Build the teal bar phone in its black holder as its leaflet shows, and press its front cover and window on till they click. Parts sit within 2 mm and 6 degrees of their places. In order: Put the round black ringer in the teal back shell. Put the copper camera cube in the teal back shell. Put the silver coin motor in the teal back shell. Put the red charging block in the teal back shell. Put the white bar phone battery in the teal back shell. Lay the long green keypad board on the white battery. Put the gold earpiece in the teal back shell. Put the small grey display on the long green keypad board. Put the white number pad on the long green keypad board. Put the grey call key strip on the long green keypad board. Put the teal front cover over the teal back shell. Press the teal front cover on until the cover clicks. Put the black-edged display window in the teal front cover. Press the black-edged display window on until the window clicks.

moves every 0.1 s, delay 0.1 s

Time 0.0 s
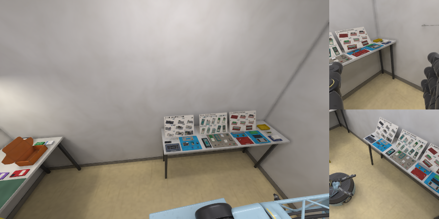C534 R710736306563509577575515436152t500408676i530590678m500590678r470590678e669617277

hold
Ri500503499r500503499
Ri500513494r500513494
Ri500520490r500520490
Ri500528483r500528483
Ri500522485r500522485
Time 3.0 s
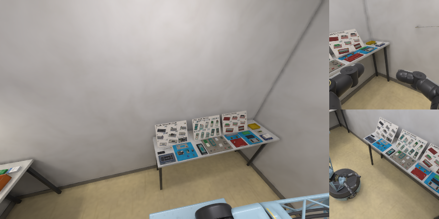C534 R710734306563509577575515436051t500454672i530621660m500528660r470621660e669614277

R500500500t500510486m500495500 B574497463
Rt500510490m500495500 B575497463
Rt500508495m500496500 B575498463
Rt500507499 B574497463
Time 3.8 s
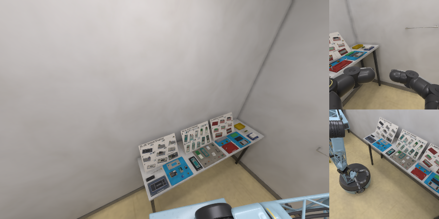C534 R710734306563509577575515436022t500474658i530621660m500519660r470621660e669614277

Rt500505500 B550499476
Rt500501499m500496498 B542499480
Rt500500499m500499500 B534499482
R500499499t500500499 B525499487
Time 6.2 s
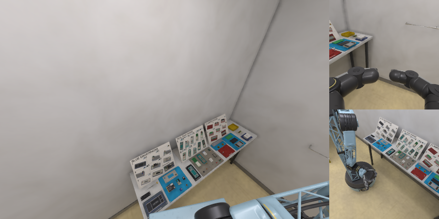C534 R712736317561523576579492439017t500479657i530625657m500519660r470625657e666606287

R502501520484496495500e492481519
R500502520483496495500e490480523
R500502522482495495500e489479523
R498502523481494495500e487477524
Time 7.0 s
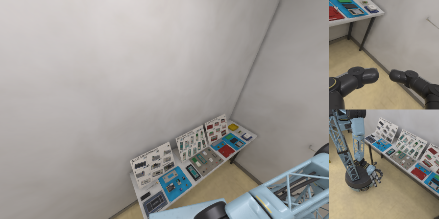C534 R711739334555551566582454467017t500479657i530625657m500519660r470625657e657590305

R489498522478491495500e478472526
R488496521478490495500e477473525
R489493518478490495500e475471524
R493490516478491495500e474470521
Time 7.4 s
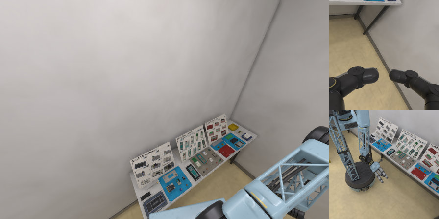C534 R707737342551565556581441495017t500479657i530625657m500519660r470625657e648579314

R493488515478492496500e473470519
R491486514478492497500e472470518
R488484513479492498500e471471518
R489482511480493499500e470471516
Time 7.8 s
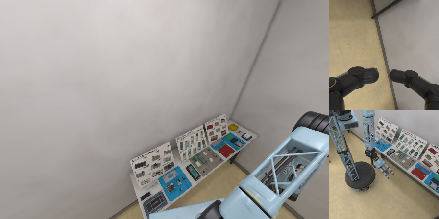C534 R703732347549577541576439523017t500479657i530625657m500519660r470625657e637567322

R494477509482496499500e470472512
R498472508484499500500e470471507
R496470508486500501500e471472505
R491470510488500503500e471473504
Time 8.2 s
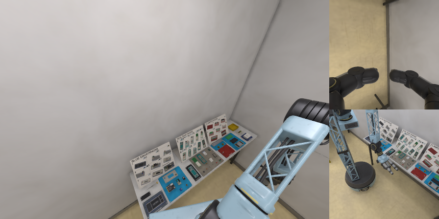C534 R701722350548584525575446539017t500479657i530625657m500519660r470625657e626556325

R487469510490501505500e471473502
R485468509493503507500e474473495
R483466508496505509500
R480466509499506510500
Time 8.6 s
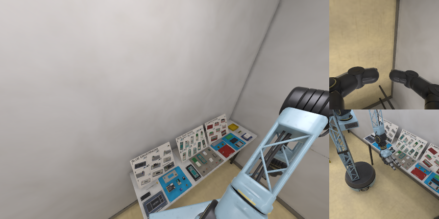C534 R695710353540590515580457542017t500479657i530625657m500519660r470625657e615545323

R477466512500505511500e480475485
R474466515501504512500e480477485
R471465519503502513500e480478484
R469465521504501513500e481480483
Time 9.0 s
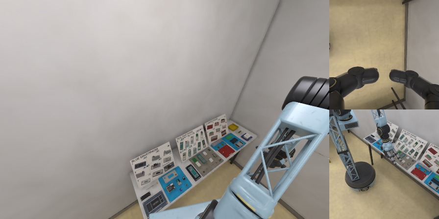C534 R683696359526595514588470537017t500479657i530625657m500519660r470625657e607535316

R468464522505500513500e482481483
R466463523506499513500e482482484
R466462524507498513500e483483484
R466462525507497513500e484485484
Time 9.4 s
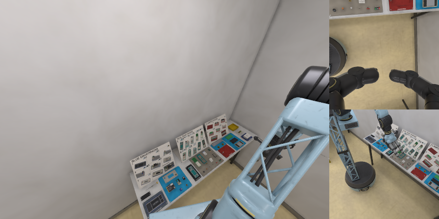C534 R669681369510597522592483536017t500479657i530625657m500519660r470625657e598527310

R467462524508497512500e485487484
R468463524509496511500e485488485
R469463523509496510500e486489486
R470463521508496510500e487490487
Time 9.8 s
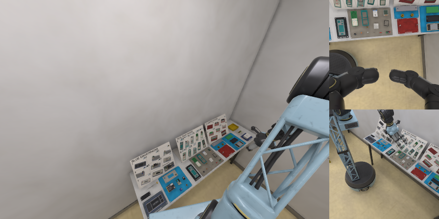C534 R655666379494594532591492540017t500479657i530625657m500519660r470625657e591522304

R472465519508496509500e488491488
R474467518508495508500e489492489
R476469516508495508500e491494490
R479471514507496507500e492495491
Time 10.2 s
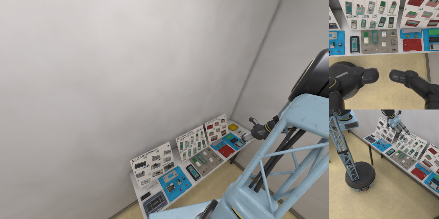C534 R643652386481589541589497546017t500479657i530625657m500519660r470625657e586518300

R482475512507497506500e493495492
R485478510506497505500e494496494
R487482508505497504500
R489485506504498503500
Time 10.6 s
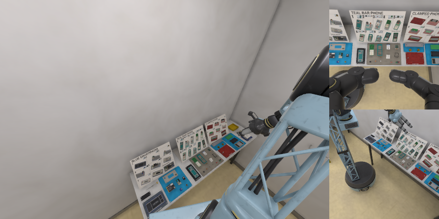C534 R636642391474584547587499549017t500479657i530625657m500519660r470625657e582516297

R492488505503498503500
R495492502502499502500
R498497501
hold
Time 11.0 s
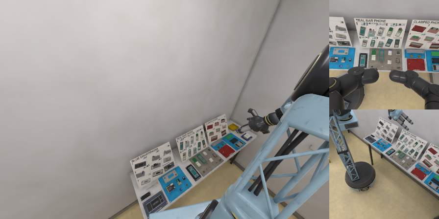C534 R634639392471582549586500551017t500479657i530625657m500519660r470625657e581515296

R500500500
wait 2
R500501500
R500503500
R500506500e500507501
R500510500e499512500
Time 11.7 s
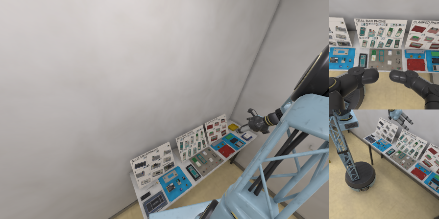C534 R634639392471582549586500551017t500479657i530625657m500519660r470625657e582516296

R500514500e499516500
R500516500e500517500
R500520500e500520500
R500523500e501522500
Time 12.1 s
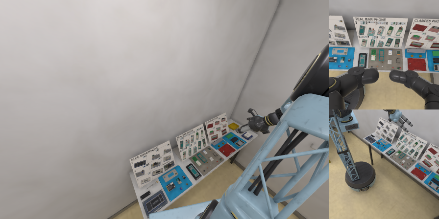C534 R634639392471582549586500551017t500479657i530625657m500519660r470625657e581517296

R499526500e502523501
R500526500e502523502
R500525500e501523502
R500522500e500522500
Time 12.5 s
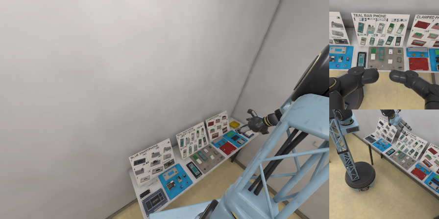C534 R634640392471582549586500551017t500479657i530625657m500519660r470625657e582517297

R499521499e499522499
R500521499e499522499
R500522500e500522500
R500522500e501522501
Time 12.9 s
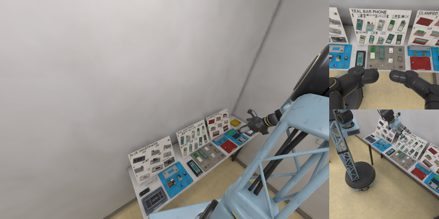C534 R634640392471582549586500551017t500479657i530625657m500519660r470625657e582517297

R500521500e500521500
R500520500e500521500
R500520500e500521500
R500520500e499521500
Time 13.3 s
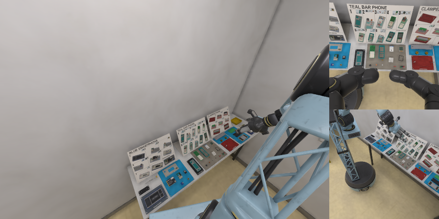C534 R634640392471582549586500551017t500479657i530625657m500519660r470625657e582517297

R500522500e500522500
R499522500e500522500
R499522500e500522500
R500521500e500522500
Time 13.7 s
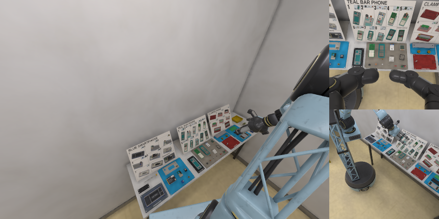C534 R634640392471582549586500551017t500479657i530625657m500519660r470625657e582517297

R500522500e501522500
R500522500e501522500
R500522500e500522500
R500521499e499522500
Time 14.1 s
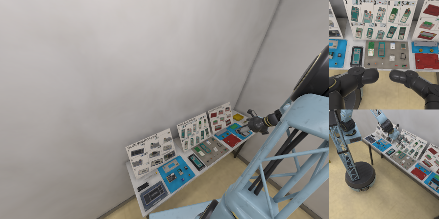C534 R634640392471582549586500551017t500479657i530625657m500519660r470625657e582517297

R500522499e500522500
R500522500e500522500
R500523500e500522500
R500521500e500522500
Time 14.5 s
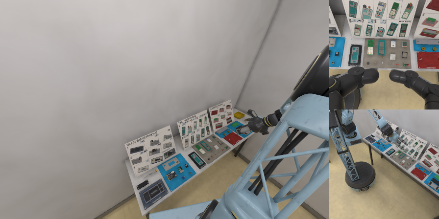C534 R634640392471582549586500551017t500479657i530625657m500519660r470625657e582517297

R500521500e500522500
R500522500e500522500
R500521500e499522500
R499522500e500522500
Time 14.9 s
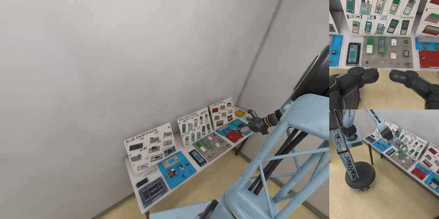C534 R634641392471582549586500551017t500479657i530625657m500519660r470625657e582517297

R500521500e500522500
R500522500e500522500
R500522500e500522500
R499521500e500522500
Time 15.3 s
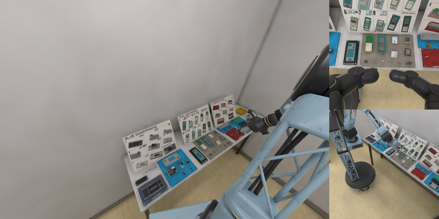C534 R634640392471582549586500551017t500479657i530625657m500519660r470625657e582517297

R500521500e500522500
R500521500e500522500
R500522500e500522500
R500520500e499522499
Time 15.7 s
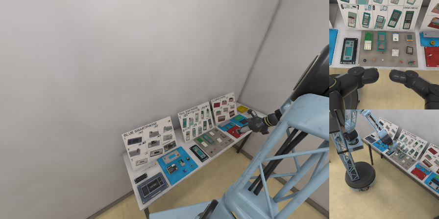C534 R634640392471582549586500551017t500479657i530625657m500519660r470625657e582517297

R500517500e498522498
R500513500e498518498
R500510500e499512499
R500506500e500506500
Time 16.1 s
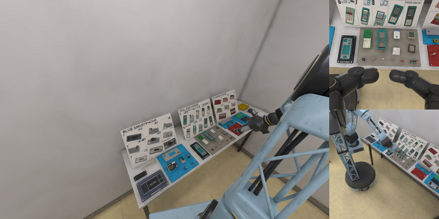C534 R634638392471582549586500551017t500479657i530625657m500519660r470625657e581516296

hold
hold
R500501500
hold
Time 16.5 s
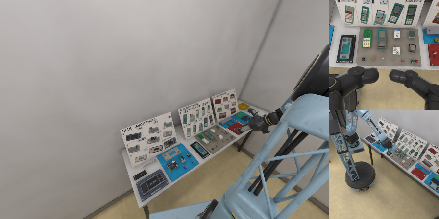C534 R634638392471582549586500551017t500479657i530625657m500519660r470625657e581515296

hold
R494511500501501501500t500501500m500499500
R486526501502502503500t500501500i500498501r500498501
R473550502503504505500i500501500r500501500
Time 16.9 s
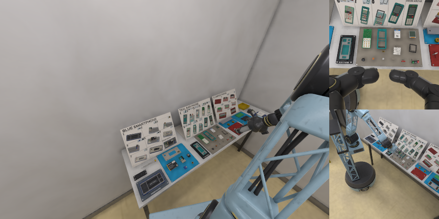C534 R631643393470581551587501550016t500479657i530624657m500519660r470624657e583516297

R463569503504506507500i500499501r500499501
R457578502505507508500i500501499r500501499
R458577502505508507500
R461572501504507507500
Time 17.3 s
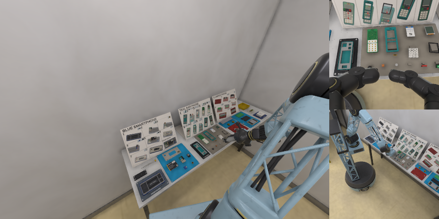C534 R616672394467574558591507542015t500480658i530624657m500518660r470624657e595524305

R463565501504506506500
R472550501503505505500
R482532500502504503500
R491517500
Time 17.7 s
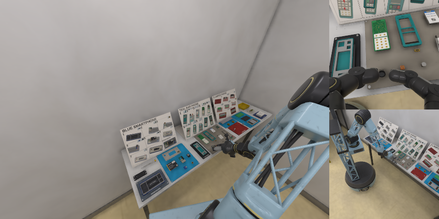C534 R604693394466570563593513536015t500480658i530624657m500518660r470624657e609535314

R496510500
R499506500
R500504500
hold
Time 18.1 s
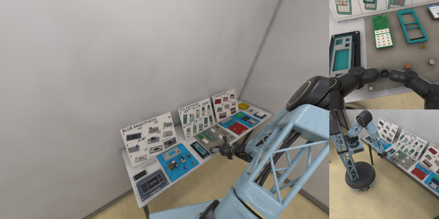C534 R603696394466569564593512535015t500480658i530624657m500518660r470624657e611538316

hold
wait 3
R499500501
hold
hold
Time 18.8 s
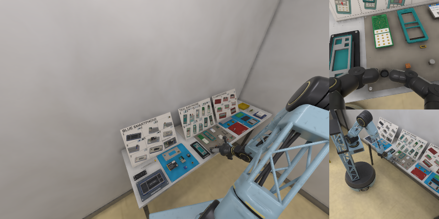C534 R603696395466569564593513535015t500480658i530624657m500518660r470624657e611538316

hold
R499500500499500494500
R499500500497500487500
R497499501493497485500
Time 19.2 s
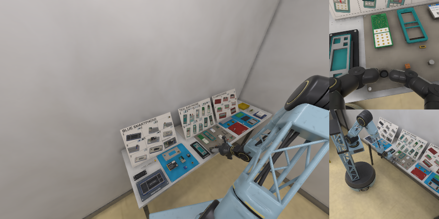C534 R603696395472573562593506535015t500480658i530624657m500518660r470624657e608536317

R498499501490493486500
R500500502489490487500
R500500502490488489500
R500500502493490493500
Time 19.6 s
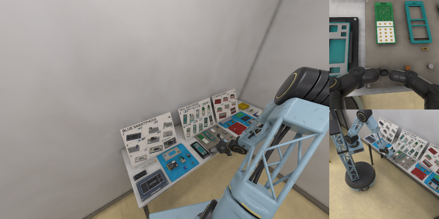C534 R603696395479585549588495547015t500480658i530624657m500518660r470624657e599531318

R501500500495494496500
hold
R499500500
hold
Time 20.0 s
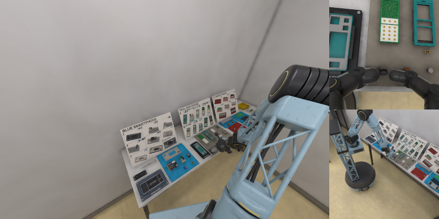C534 R603696395479587544585494552015t500480658i530624657m500518660r470624657e596531320

hold
R500504500
R500508499
R500509499
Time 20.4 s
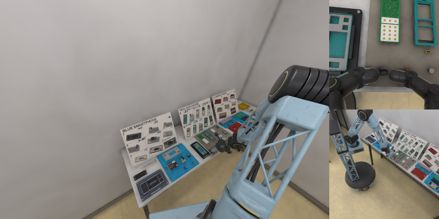C534 R603698395479587544585494552015t500480658i530624657m500518660r470624657e597532321

R500505500
R500502500
hold
hold
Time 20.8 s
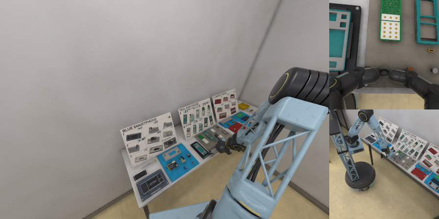C534 R603700394479587544585494552015t500480658i530624657m500518660r470624657e598533321

Rt500501500m500498500
Rt500505500m500495500
hold
Rm500495500
Rt500499500i500500501m500499499r500500501
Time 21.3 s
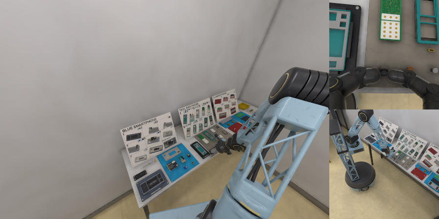C534 R603700394479587544585494552010t500482658i530624657m500515661r470624657e598533321

Ri500499502r500499502
Ri500497503r500497503
Rt500501499m500499499
Ri500499501m500499500r500499501
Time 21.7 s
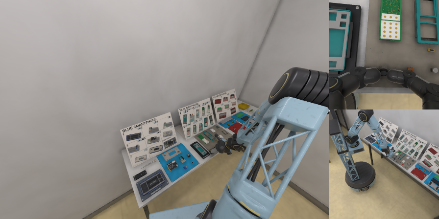C534 R603700394479587544585494552010t500481658i530622660m500515660r470622660e598533321

hold
Rt500501500
hold
R500498500m500498499
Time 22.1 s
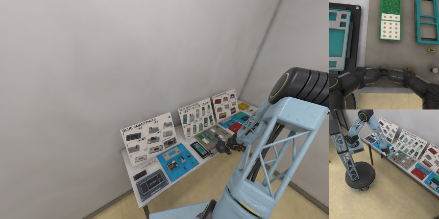C534 R603700395480587544585494552010t500482658i530622659m500515660r470622659e598533321

R500497500499500499500
R499496500496500497500
R498496502492500496500
R498496503489501494500e465493516
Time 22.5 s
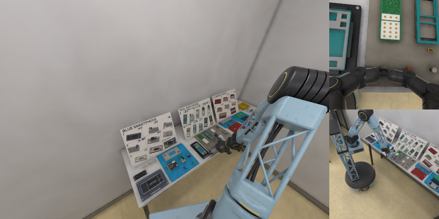C534 R603699394481589541585494552010t500482658i530622659m500515660r470622659e593531323

R498498503489501494500e463495518
R499498503490501494500
R499499503491501494500e461500520
R498499504491501494500
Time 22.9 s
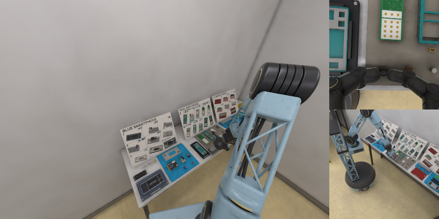C534 R602698395489595528585495552009t500482658i530622659m500514660r470622659e578530330

R498500502490501494500e462503521
R498500503489500494500
R498500503489500494500e462507522
R498501503489501493500
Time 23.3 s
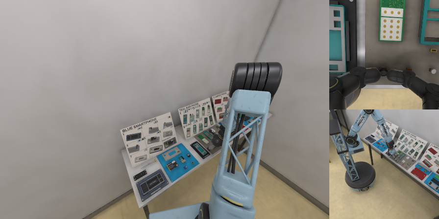C534 R602698396496599515585495552009t500482658i530622659m500514660r470622659e564531338

R499503502489501493500
R498503502492500495500
R500503501496500497500
R501502500
